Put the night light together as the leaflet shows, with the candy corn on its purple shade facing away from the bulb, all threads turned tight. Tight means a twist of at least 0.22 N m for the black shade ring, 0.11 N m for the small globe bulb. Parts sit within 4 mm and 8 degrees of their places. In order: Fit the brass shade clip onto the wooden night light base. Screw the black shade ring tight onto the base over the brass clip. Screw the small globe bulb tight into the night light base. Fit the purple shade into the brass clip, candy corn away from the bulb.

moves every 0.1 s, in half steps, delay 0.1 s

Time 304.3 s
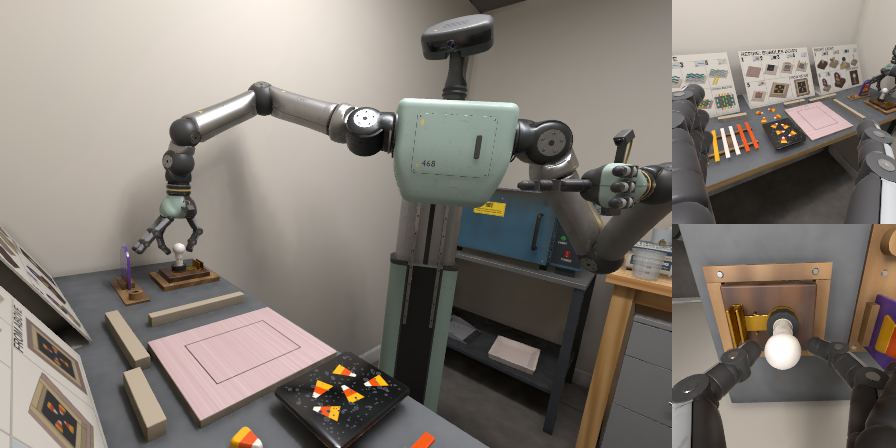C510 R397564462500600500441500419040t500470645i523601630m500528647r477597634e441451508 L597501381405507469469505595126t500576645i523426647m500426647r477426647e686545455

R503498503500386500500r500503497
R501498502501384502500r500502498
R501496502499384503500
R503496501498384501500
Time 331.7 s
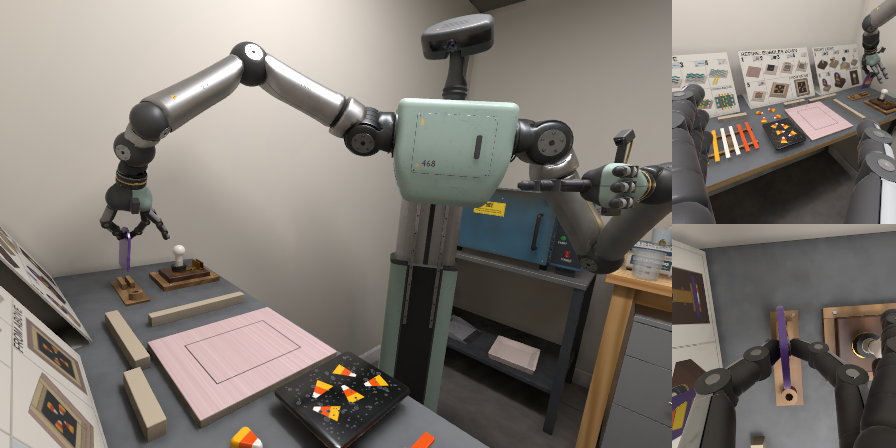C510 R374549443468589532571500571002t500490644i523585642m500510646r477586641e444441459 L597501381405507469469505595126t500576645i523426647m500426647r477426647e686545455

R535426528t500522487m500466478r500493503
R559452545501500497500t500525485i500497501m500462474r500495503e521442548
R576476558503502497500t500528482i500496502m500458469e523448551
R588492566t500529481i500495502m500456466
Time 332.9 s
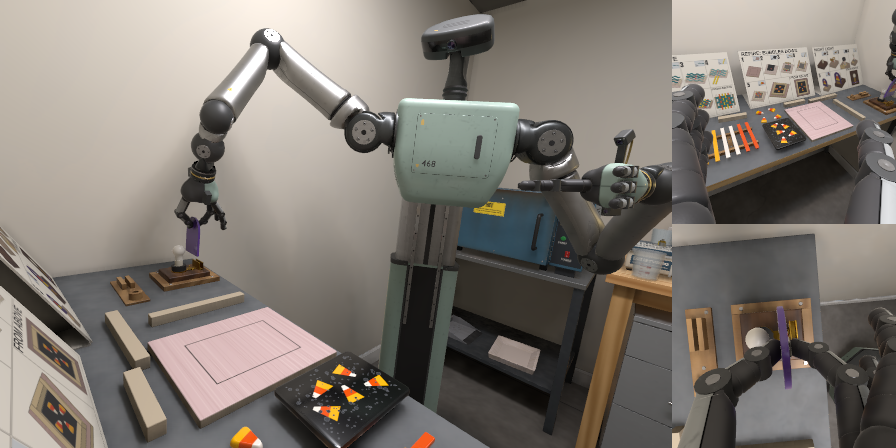C510 R405548467470589535572497569001t500491644i523577645m500510646r477578645e449424482 L597501381405507469469505595126t500576645i523426647m500426647r477426647e686545455

R503506501501500502500
hold
R503496501
hold
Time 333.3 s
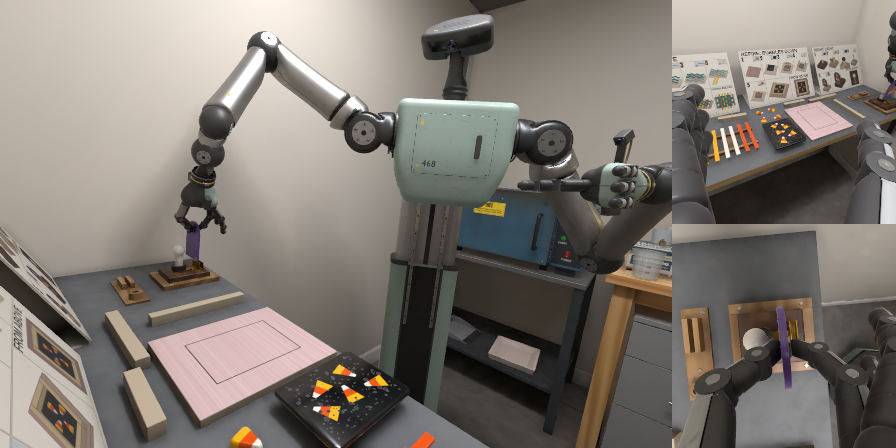C510 R405549467470589535572497569001t500491644i523577645m500510646r477578645e448426481 L598501381405507469469505595126t500576645i523426647m500426647r477426647e686545455

hold
R506500511
R509502518
R509502520502500499500
R511500517
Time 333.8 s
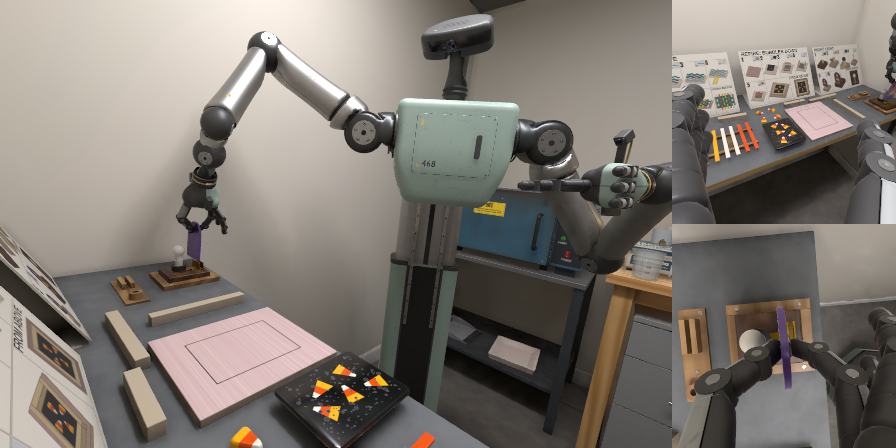C510 R406550468470589535572497569001t500491644i523577645m500510646r477578645e448426482 L597501381405507469469505595126t500576645i523426647m500426647r477426647e686545455

R507500514
R505500509
R503502503
R503506501499500498500
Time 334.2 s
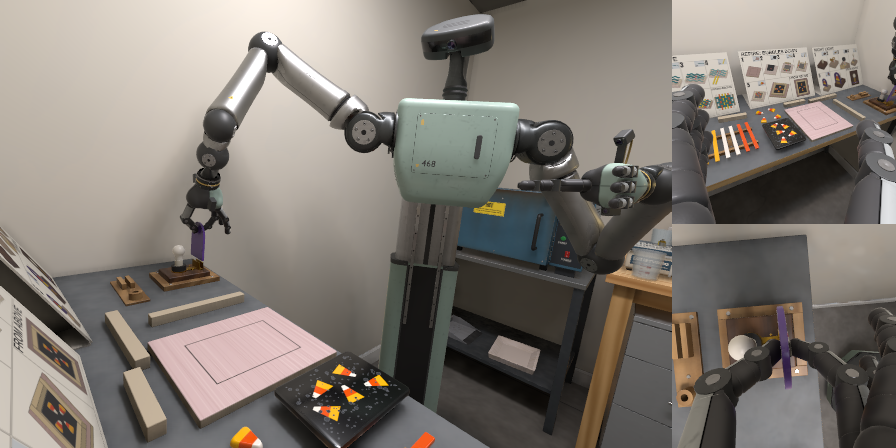C510 R407551471470588536572496569001t500491644i523577645m500510646r477578645e448426483 L598501381405507469469505595126t500576645i523426647m500426647r477426647e686545455

R503508501
R501508502
R501508502
R503510501
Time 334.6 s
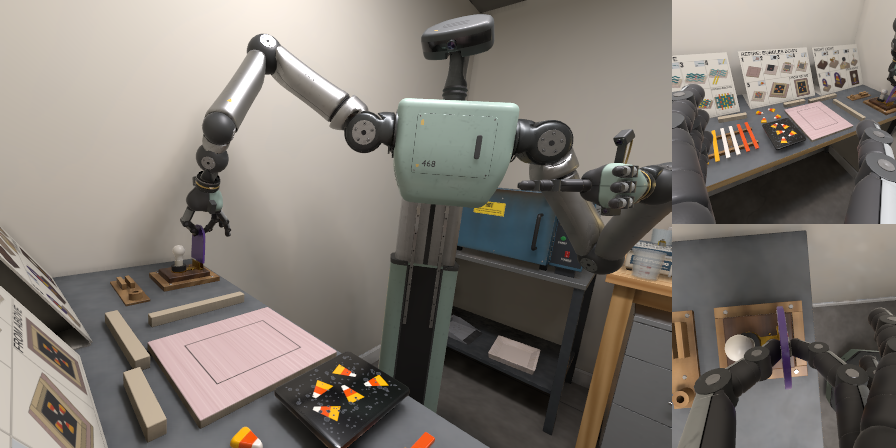C510 R407553471471589536572495569001t500491644i523577645m500510646r477578645e447427483 L597501381405507469469505595126t500576645i523426647m500426647r477426647e686545455

R504512501
R503514501
R501514502
R501514502
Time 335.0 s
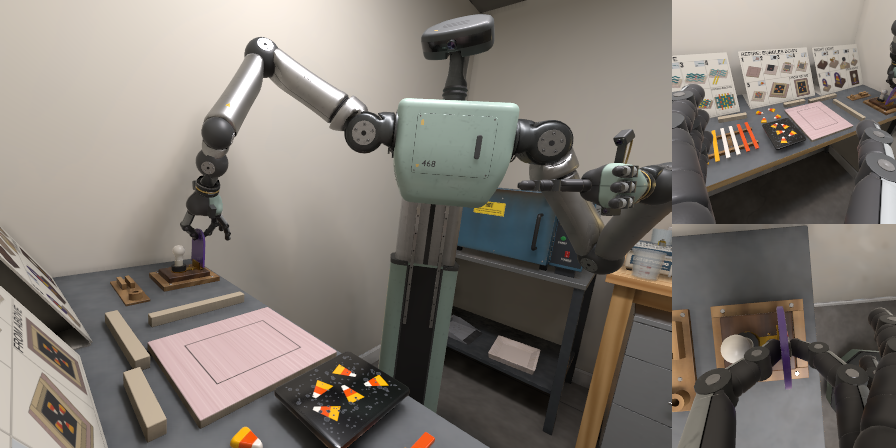C510 R407556471471589536572495569001t500491644i523577645m500510646r477578645e446430482 L598501381405507469469505595126t500576645i523426647m500426647r477426647e686545455

R503508501
hold
Rt500528483
hold
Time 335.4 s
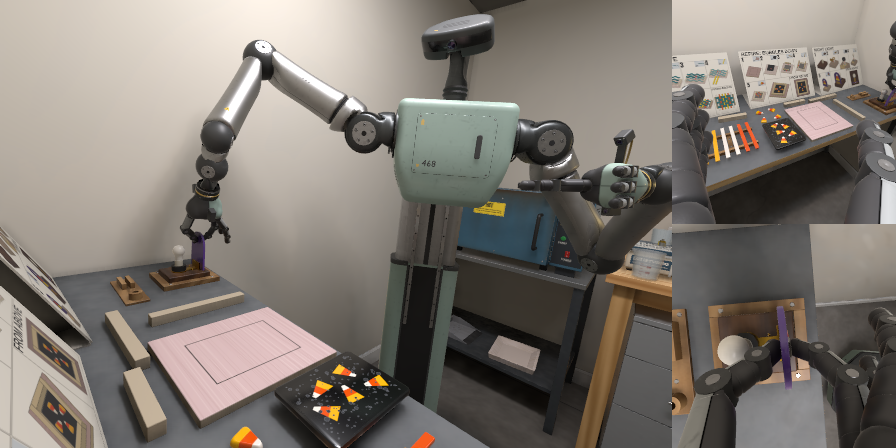C510 R407558471471589536572495569001t500491643i523577645m500510646r477578645e445431482 L598501381405507469469505595126t500576645i523426647m500426647r477426647e686545455

Rt500522488m500464477
Rt500508496m500486494
Rt500499500m500500501
Rm500501500
hold
Rt500499500m500500499
Rt500497500m500501499
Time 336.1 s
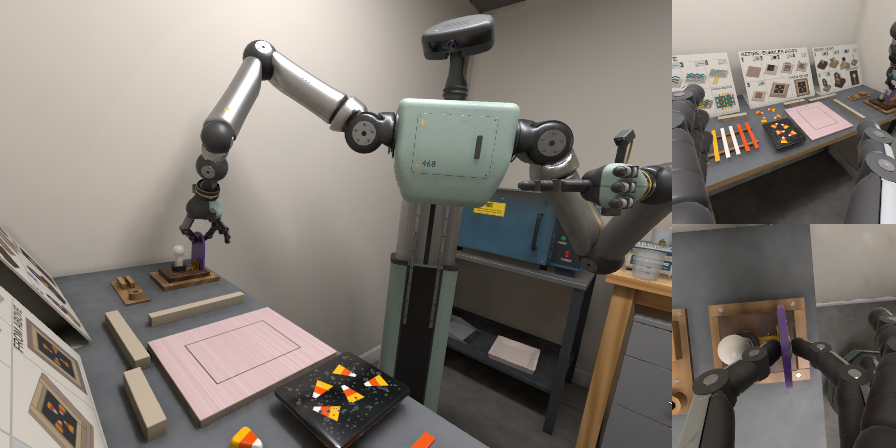C510 R407558471471589536572496569006t500489644i523577645m500513647r477578645e445432482 L598501381405507469469505595126t500576645i523426647m500426647r477426647e686545455

Rt500491500i500508496m500506499r500508496
Rt500488500i500514492m500509500r500514492
Rt500491501i500514492m500506501r500514492
Rt500496501i500513492r500513492
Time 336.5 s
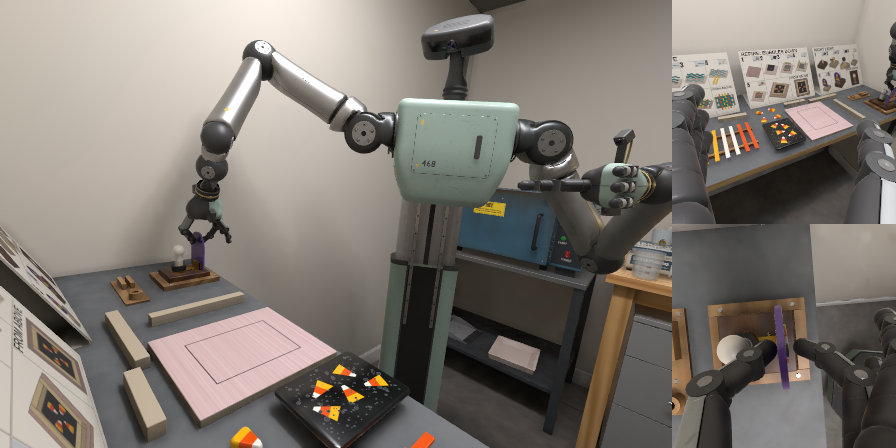C510 R407558471471589536572495569017t500483644i523584642m500518646r477584642e445432482 L598501381405507469469505595126t500576645i523426647m500426647r477426647e686545455

Ri500510494r500510493
R501496502i500508494r500509494
R501486502i500506495r500507495
R503470501
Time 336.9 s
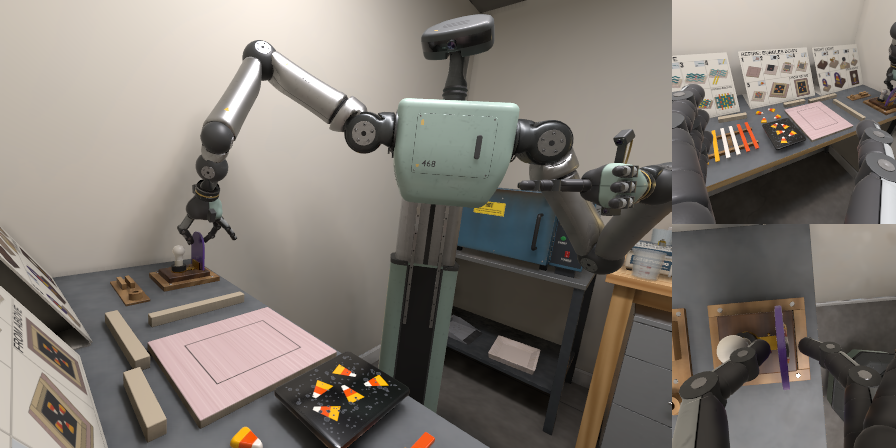C510 R407558471471589536572495569024t500479645i523599632m500521647r477598633e445432482 L598501381405507469469505595126t500576645i523426647m500426647r477426647e686545455

R504450501
R506436498t500498500m500501500e530452502
R517430488t500494500i500504496m500505500r500502498
R529432475t500491500m500508500
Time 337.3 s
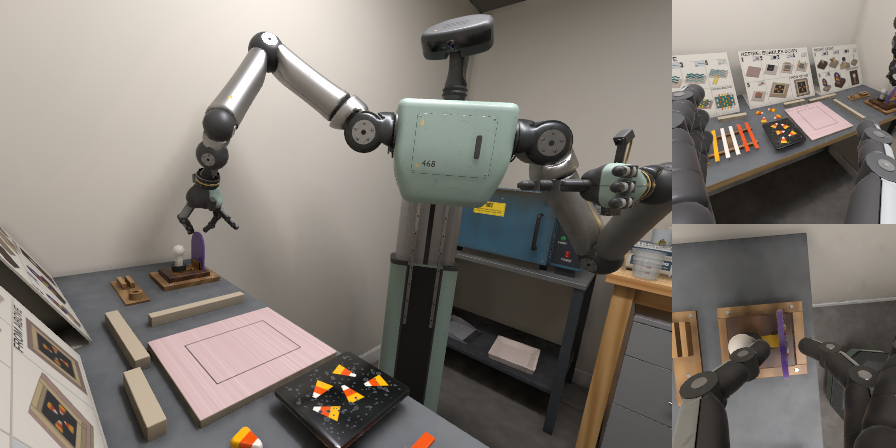C510 R407549470471589536572496569024t500479645i523599633m500521647r477601631e449424483 L597501381405507469469505595126t500576645i523426647m500426647r477426647e686545455

R538434465t500489500m500511500e529464502
R538438465t500491500e517480513
R529452475e509490512
R518470485e507492502
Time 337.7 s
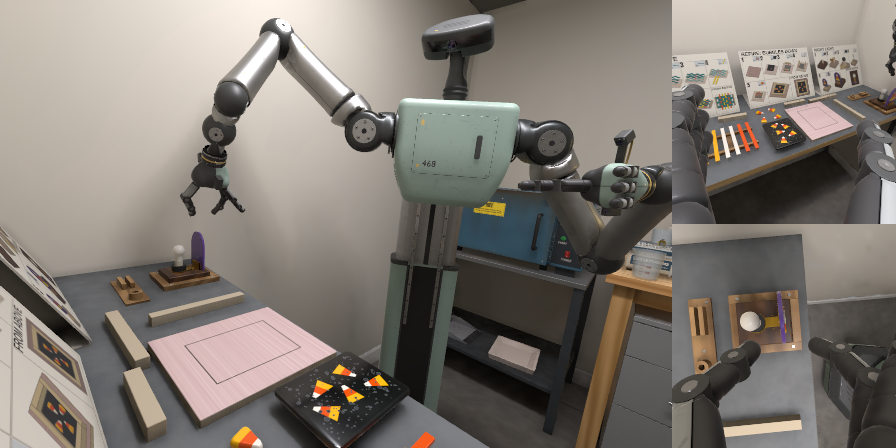C510 R414534463471589536572496569044t500469645i523599633m500531647r477601631e455416485 L598501381405507469469505595126t500576645i523426647m500426647r477426647e686545455

R510486492e503496497
hold
hold
hold
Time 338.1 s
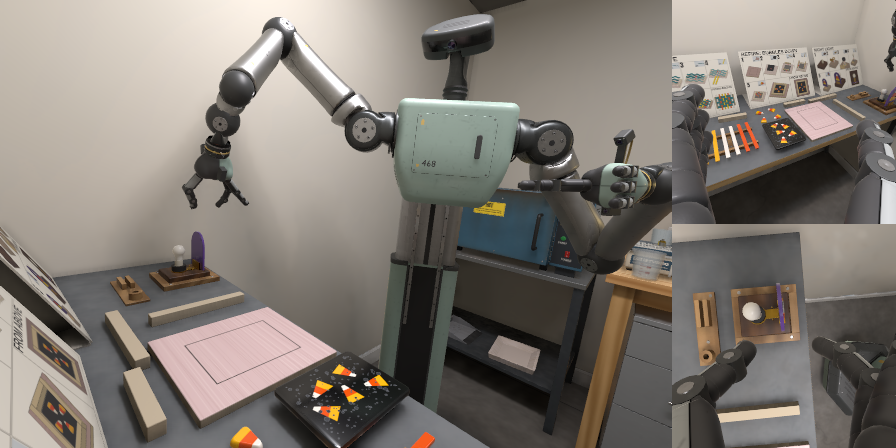C510 R417530461471589536572496569049t500466645i523599633m500533647r477601631e456415485 L598501381405507469469505595126t500576645i523426647m500426647r477426647e686545455

hold
hold
hold
hold
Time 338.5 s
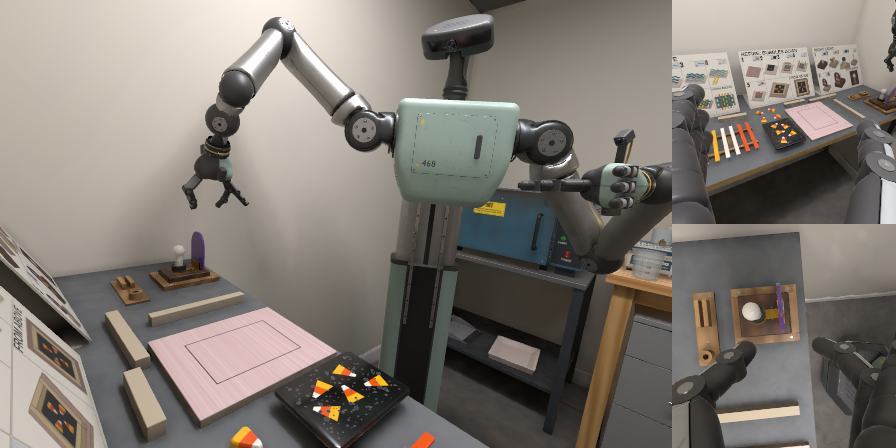C510 R417531461471589536572496569049t500466645i523599633m500533647r477601631e456415485 L598501381405507469469505595126t500576645i523426647m500426647r477426647e686545455

hold
hold
hold
hold
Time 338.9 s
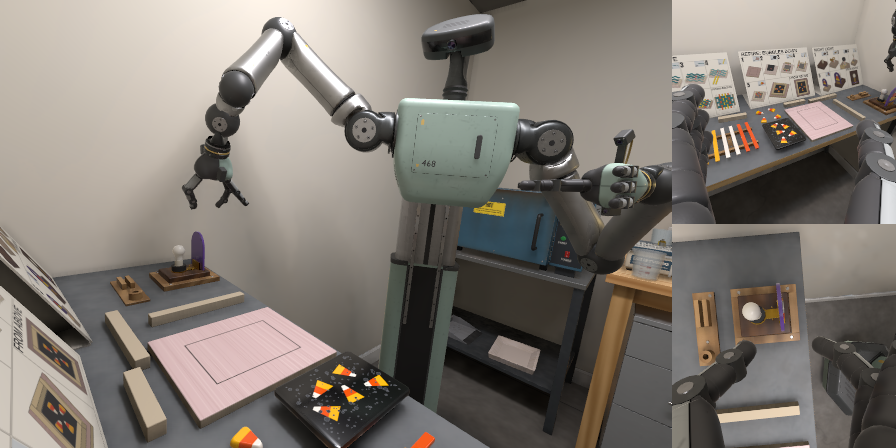C510 R417531461471589536572496569049t500466645i523599633m500533647r477601631e456415485 L598501381405507469469505595126t500576645i523426647m500426647r477426647e686545455

done
